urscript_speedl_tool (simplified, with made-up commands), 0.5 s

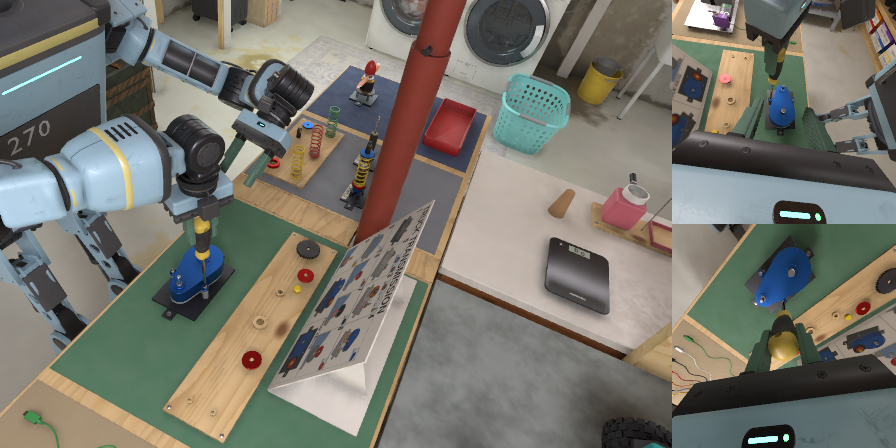R -147 666 583, 0 100 -1, 77 1 64, 32. L -100 615 708, -43 61 -67, -84 0 54, 55. Base. Camera 884, 12 71 69, 99 -16 0

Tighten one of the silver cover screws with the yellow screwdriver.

right: speedl(in_tool([0.003, -0.002, 0.002, 0.00, 0.01, 2.07]), a=5)
right: rq_move(254)
left: speedl(in_tool([0.000, 0.000, 0.000, 0.00, 0.00, 0.00]), a=5)
left: rq_move(128)
set_base([0.000, 0.000, 0.000])
